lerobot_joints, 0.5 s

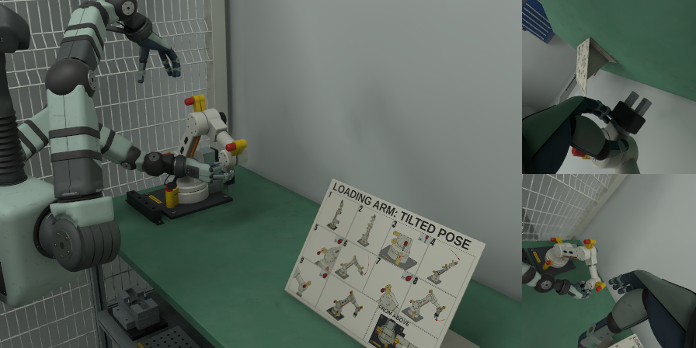R joints 169 -17 33 53 51 -72 -15, 469 13 1362, 0 0 -100, 100 0 0, 81, tips 13 -10 103, 18 89 104, 3 90 105, -11 90 102. L joints 113 15 31 82 -39 12 -157, 676 -16 1058, 96 -27 0, 27 95 15, 39, tips 13 -14 104, 20 -67 106, 6 -66 105, -9 -34 55. Torso joints 719. Base. Camera -455 -1053 1657, 72 58 -37, 62 -78 -1
{"right_j1.pos": 169.1, "right_j2.pos": -17.2, "right_j3.pos": 32.6, "right_j4.pos": 52.6, "right_j5.pos": 50.5, "right_j6.pos": -72.4, "right_j7.pos": -15.1, "right_grip.pos": 100, "right_thumb_x.pos": 12.5, "right_thumb_y.pos": -10.3, "right_thumb_z.pos": 103.3, "right_index_x.pos": 17.8, "right_index_y.pos": 89.0, "right_index_z.pos": 104.3, "right_middle_x.pos": 3.3, "right_middle_y.pos": 89.6, "right_middle_z.pos": 105.3, "right_ring_x.pos": -10.6, "right_ring_y.pos": 89.9, "right_ring_z.pos": 102.2, "left_j1.pos": 112.8, "left_j2.pos": 14.9, "left_j3.pos": 30.5, "left_j4.pos": 82.2, "left_j5.pos": -38.6, "left_j6.pos": 11.7, "left_j7.pos": -156.8, "left_grip.pos": 49, "left_thumb_x.pos": 12.8, "left_thumb_y.pos": -14.3, "left_thumb_z.pos": 104.3, "left_index_x.pos": 19.6, "left_index_y.pos": -66.7, "left_index_z.pos": 105.7, "left_middle_x.pos": 5.7, "left_middle_y.pos": -65.9, "left_middle_z.pos": 105.2, "left_ring_x.pos": -8.5, "left_ring_y.pos": -33.7, "left_ring_z.pos": 54.9, "t1.pos": 719.3, "forward.pos": 0.0, "left.pos": 0.0, "turn_left.pos": 0.0}

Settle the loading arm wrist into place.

{"right_j1.pos": 169.1, "right_j2.pos": -17.2, "right_j3.pos": 32.6, "right_j4.pos": 52.6, "right_j5.pos": 50.6, "right_j6.pos": -72.4, "right_j7.pos": -15.1, "right_grip.pos": 100, "right_thumb_x.pos": 12.5, "right_thumb_y.pos": -10.3, "right_thumb_z.pos": 103.3, "right_index_x.pos": 17.8, "right_index_y.pos": 89.0, "right_index_z.pos": 104.3, "right_middle_x.pos": 3.3, "right_middle_y.pos": 89.6, "right_middle_z.pos": 105.3, "right_ring_x.pos": -10.6, "right_ring_y.pos": 89.9, "right_ring_z.pos": 102.2, "left_j1.pos": 112.6, "left_j2.pos": 14.6, "left_j3.pos": 30.7, "left_j4.pos": 81.3, "left_j5.pos": -38.4, "left_j6.pos": 11.3, "left_j7.pos": -156.2, "left_grip.pos": 36, "left_thumb_x.pos": 12.9, "left_thumb_y.pos": -15.3, "left_thumb_z.pos": 104.4, "left_index_x.pos": 19.6, "left_index_y.pos": -57.3, "left_index_z.pos": 105.7, "left_middle_x.pos": 5.6, "left_middle_y.pos": -56.0, "left_middle_z.pos": 105.2, "left_ring_x.pos": -8.5, "left_ring_y.pos": -33.5, "left_ring_z.pos": 55.3, "t1.pos": 719.3, "forward.pos": 0.0, "left.pos": 0.0, "turn_left.pos": 0.0}
